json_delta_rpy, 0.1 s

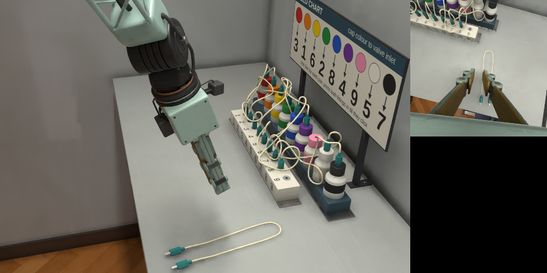R 364 -488 1005, 5 -33 -94, -99 -13 -1, 27. Base. Camera -421 -276 1630, 82 -20 -54, -24 -97 -1

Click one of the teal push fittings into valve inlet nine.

{"arm": {"position": {"x": -15.4, "y": 15.2, "z": -7.7}, "rotation": {"roll": 3.7, "pitch": 0.4, "yaw": 0.6}}}
